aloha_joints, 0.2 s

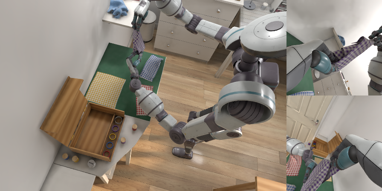R joints 65 42 -18 98 100 -87 -37, 689 -223 433, 8 33 -94, 22 91 34, 0, tips 20 48 154, 30 64 155, 6 62 155. L joints 36 6 -31 87 110 -39 10, 656 -209 224, -30 -93 23, -95 30 -1, 0, tips 21 -47 154, 30 -64 155, 6 -62 155. Torso joints 521. Base. Camera 440 741 1328, 7 -49 -87, -95 -29 9
[0.627, 0.102, -0.534, 1.512, 1.914, -0.675, 0.180, 0.00, 0.021, -0.047, 0.154, 0.030, -0.064, 0.155, 0.006, -0.062, 0.155, 1.141, 0.737, -0.313, 1.709, 1.740, -1.520, -0.650, 0.00, 0.020, 0.048, 0.154, 0.030, 0.064, 0.155, 0.006, 0.062, 0.155, 0.521, 0.000, 0.000, 0.000]

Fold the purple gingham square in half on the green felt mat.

[0.627, 0.103, -0.534, 1.512, 1.914, -0.675, 0.180, 0.00, 0.022, -0.057, 0.151, 0.030, -0.055, 0.152, 0.006, -0.058, 0.153, 1.141, 0.737, -0.313, 1.709, 1.741, -1.520, -0.650, 0.00, 0.023, 0.059, 0.150, 0.029, 0.058, 0.152, 0.006, 0.058, 0.153, 0.521, 0.000, 0.000, 0.000]
